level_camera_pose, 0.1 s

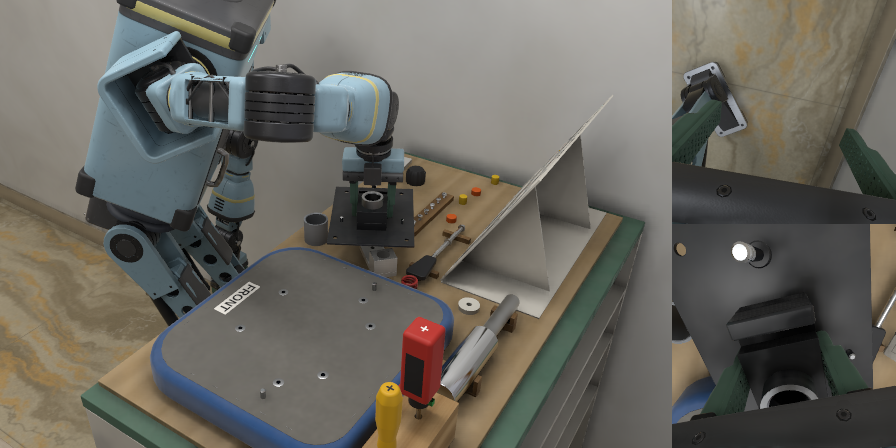R 69 695 1139, 1 100 0, 100 -1 -8, 56. L -321 1307 1671, -4 100 9, 56 -6 83, 110. Base. Camera 1648, 0 54 84, 100 0 0
R517674535501600500600499492056 L420827668496600509556494583110 B500500500

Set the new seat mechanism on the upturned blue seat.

R515672523501600500600499507046
